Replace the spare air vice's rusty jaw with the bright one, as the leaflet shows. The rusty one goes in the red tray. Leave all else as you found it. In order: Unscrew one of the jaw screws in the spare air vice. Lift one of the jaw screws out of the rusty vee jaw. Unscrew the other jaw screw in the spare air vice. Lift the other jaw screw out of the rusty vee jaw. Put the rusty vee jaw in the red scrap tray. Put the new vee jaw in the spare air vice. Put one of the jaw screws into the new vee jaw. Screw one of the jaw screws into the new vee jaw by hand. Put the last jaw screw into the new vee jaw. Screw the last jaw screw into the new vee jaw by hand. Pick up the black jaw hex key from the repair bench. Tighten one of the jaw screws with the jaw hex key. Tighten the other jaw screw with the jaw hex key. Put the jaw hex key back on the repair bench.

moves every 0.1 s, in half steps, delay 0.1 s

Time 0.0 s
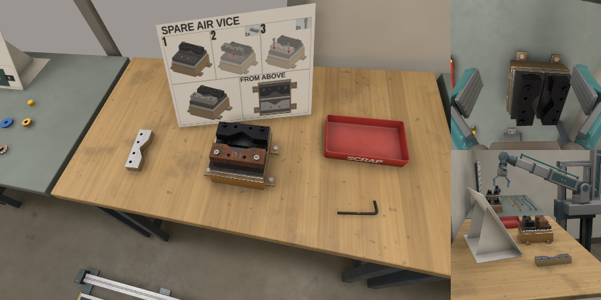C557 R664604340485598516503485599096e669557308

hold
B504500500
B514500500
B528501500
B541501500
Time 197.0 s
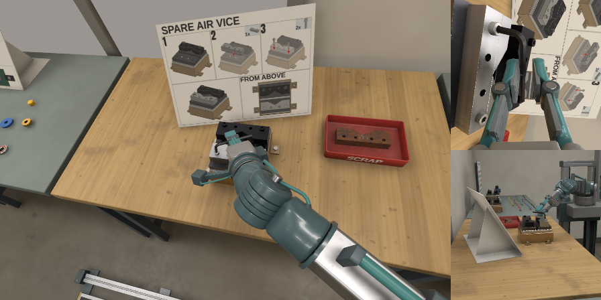C557 R487621334473550582486413548015e521596270

R500500500500498500485
R501500498500500500500
hold
hold
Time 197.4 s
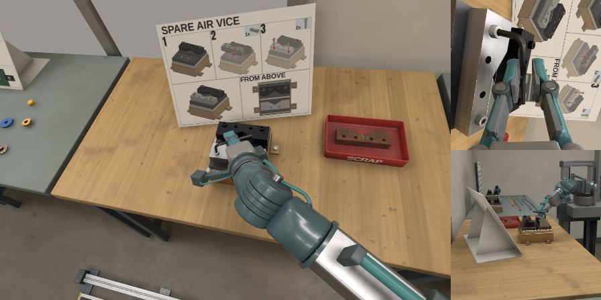C557 R487621333472550582485413548006e521596270

hold
hold
hold
hold
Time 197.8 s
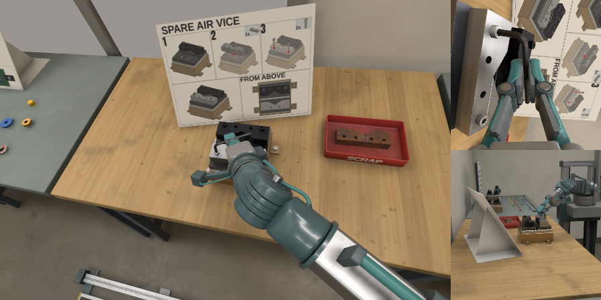C557 R487621333472550582485413548005e521596270

R500498500
R500494500
R500490500
R502486501
R502478501498498499500
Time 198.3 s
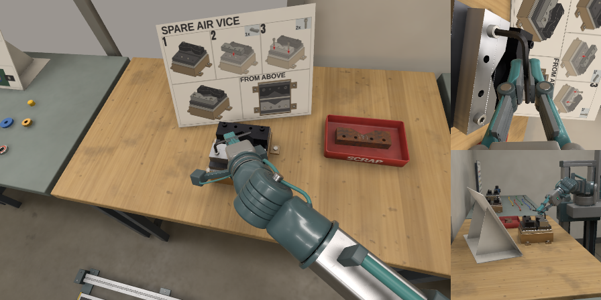C557 R487620333472550582485413548005e521595270

R504470502498494499500
R510470503493482496500
R519476503490468493500
R527488505487456491500
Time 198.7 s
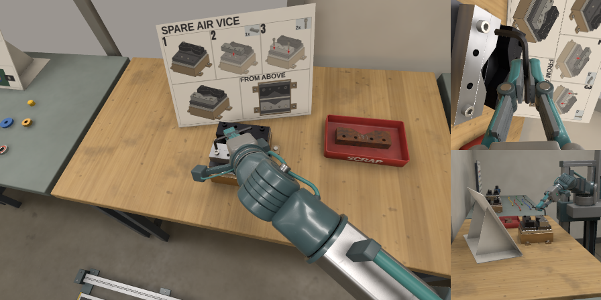C557 R488616334468552579481415549005e523591271

R531494505488448494500
R533496506488444496500
R533498506494440499500
R533498506496440503500
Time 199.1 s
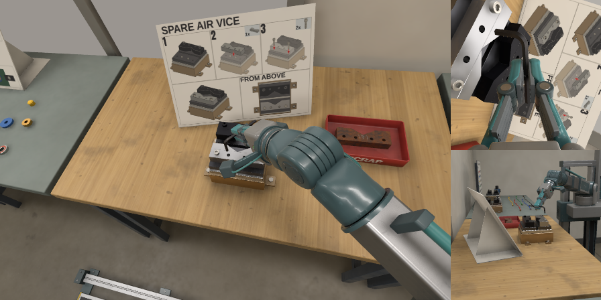C557 R493615334449559562463420546005e536586279

R534498504500440504500
R534496504504440509500
R532496503507442513500
R531500505509446518500
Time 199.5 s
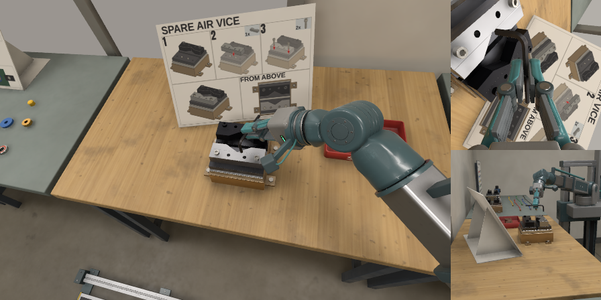C557 R499614335428557540451418530005e551586290

R529506506510452519500
R522516505510464516500
R514524503508476511500
R507522499
